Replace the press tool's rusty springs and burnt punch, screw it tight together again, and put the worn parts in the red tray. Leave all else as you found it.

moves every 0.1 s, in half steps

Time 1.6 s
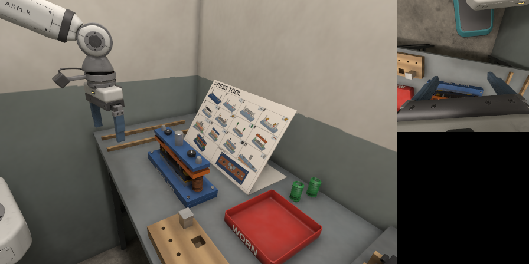C526 R442570385500600499427500568110e359483355

hold
B500500498
B500500493
B501500485
B501500473
R501500498 B501500463
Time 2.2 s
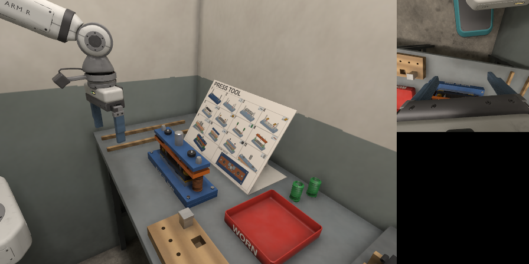C526 R443570384500600499428500570110e360483355

B501500453
B501500443
B501499434
B502499426
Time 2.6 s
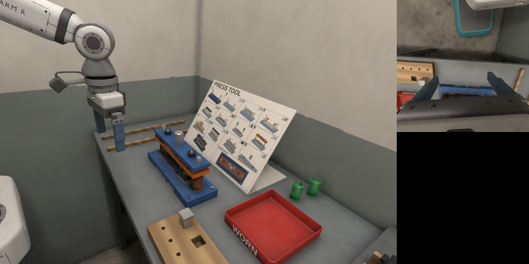C526 R447570373500600500436500577110e361483354

R501500498 B503499418
B503499411
B503499402
B503498395
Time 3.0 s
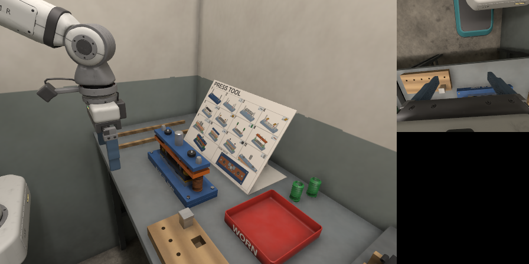C526 R451570355499600500451500587110e364483351

B503498391
R501500498500502500500 B502498386
R496498499 B503496383
B504495384
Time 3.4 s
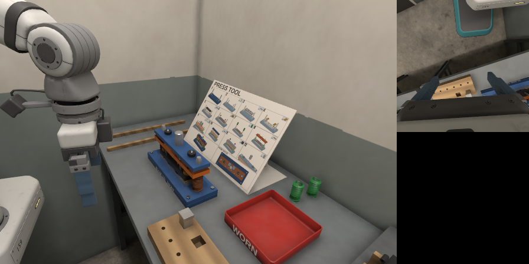C526 R452570330500600500474500596110e367483347

B501497384
B503494384
B503493386
B500497387
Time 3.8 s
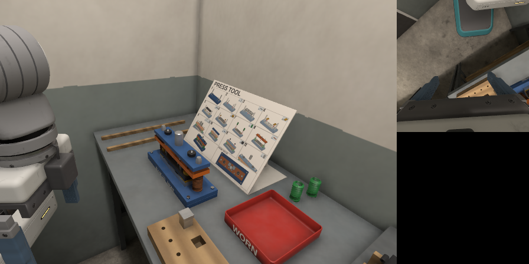C526 R448571304499600500499500600110e369483343

B500494388
B503490395
B502493395
B504491397
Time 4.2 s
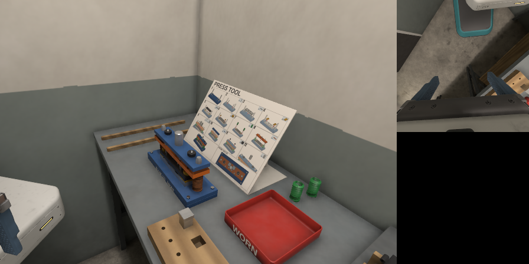C526 R434570283499600500524500597110e368483340

B507488410
B503493424
B503492427
R501500498 B503489435
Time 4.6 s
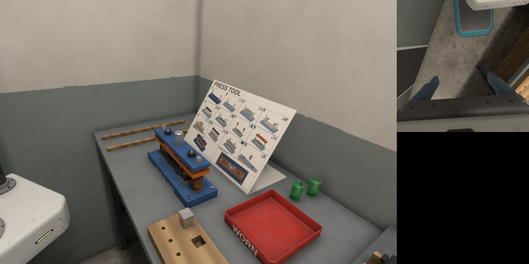C526 R421570266500600500544501590110e368483334

B500491440
B500491444
R500498500500498500500 B500489452
B498490460
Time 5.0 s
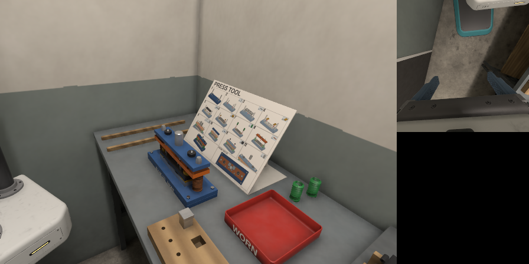C526 R413570257500600500554500584110e368483332

B498489467
B499488475
R502502497
R502500504 B498489496
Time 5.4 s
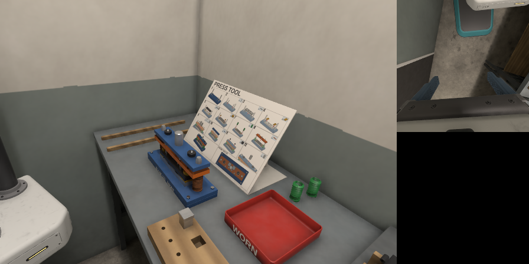C526 R408570253499600501559500581110e368483331

B499488507
B502488519
B504489534
R503500500 B506489552
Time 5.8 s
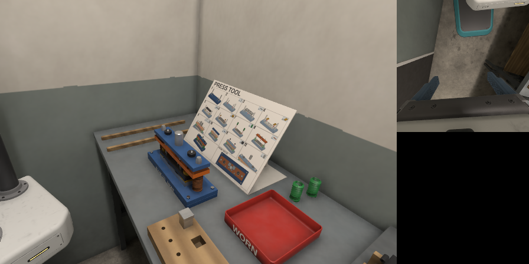C526 R411570253499600500558500582110e370483330

B507489566
R502500501 B509490579
R502500501 B511491592
R502500501 B513492603
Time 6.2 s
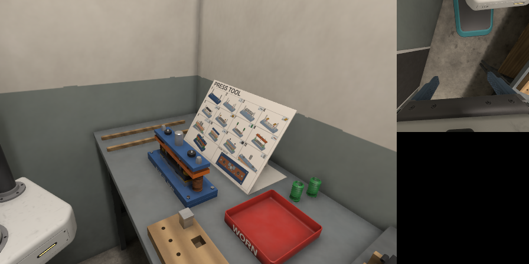C526 R425570258499600500548500588110e375483329

R502500501 B514493613
B516494622
R502500501500498500500 B518496630
B519496637
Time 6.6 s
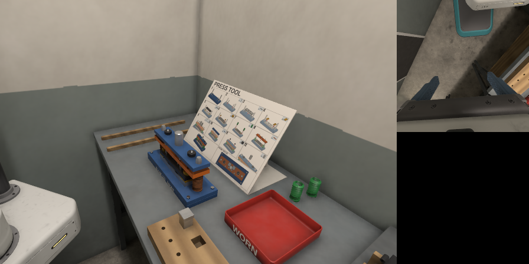C526 R446570269499600500530500595110e383483330

B520498642
B521499643
B522501643
B521501639
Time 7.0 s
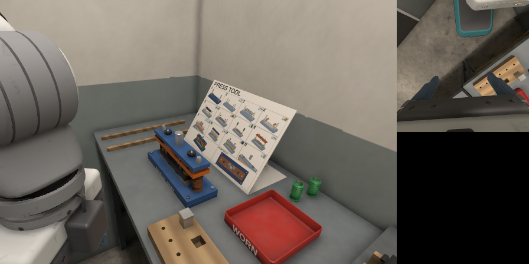C526 R468570290499600500504500600110e392483333

R498500499 B521503635
B522506630
B520504623
B519506615
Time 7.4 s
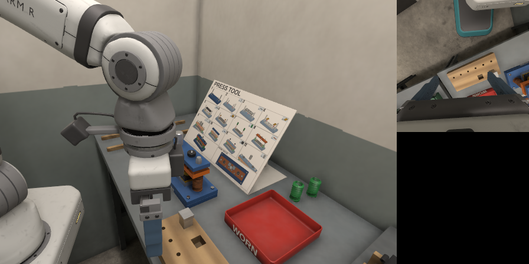C526 R484570316499600500477500597110e400483337

B520510598
R502502507 B515506583
B512507573
B511510556
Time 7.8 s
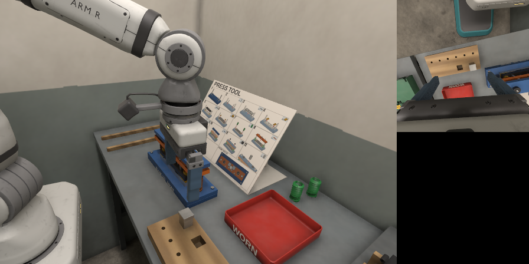C526 R493570341499600500457500590110e406483344

B507509547
R499498492500502500500 B505509537
R500500497 B504511525
B502511516
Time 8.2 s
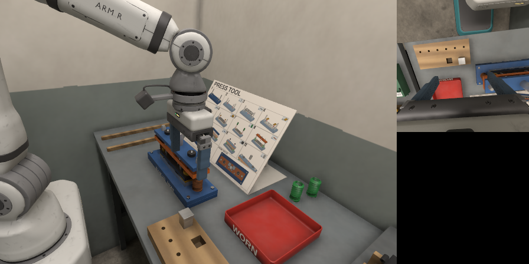C526 R496570353499600499449500586110e408483347

R502500494
hold
hold
hold
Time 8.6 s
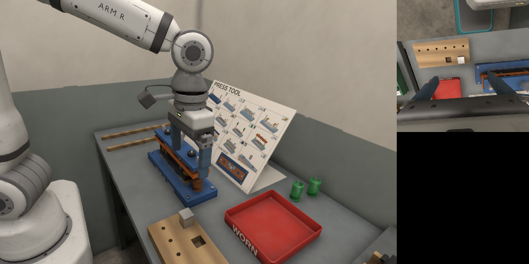C526 R496570353499600499449500586110e409483347

R499490512501516498460 B500500500
R497482528501530498460
R493480550500536500460
R492484568502536501460
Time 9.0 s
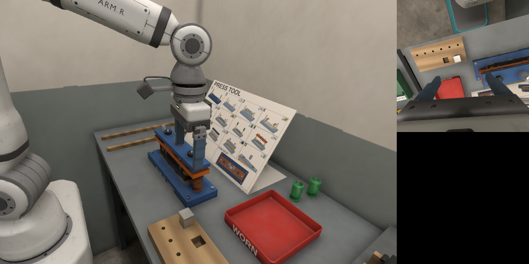C526 R495568359500600499464500593097e408483347

R491488580502536501460
R490490584500538500460
R490492587500538500467
R489494589502536501500
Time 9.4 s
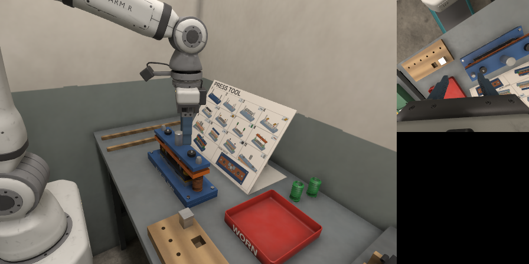C526 R493565377500600499491501600061e409483349

R490496587503536500500
R489498586503536500500
R489502586502536501500
R490508584502538501500
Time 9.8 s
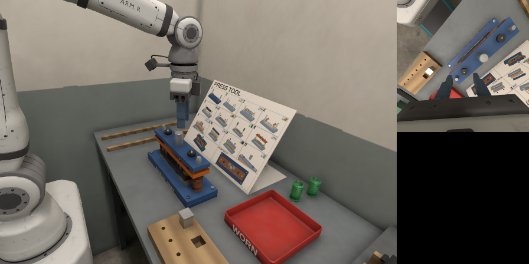C526 R491565395500600500518500598046e413483352

R491520580500538500500
R490528570500536500500
R494534548502536501500
R498530523503534500500
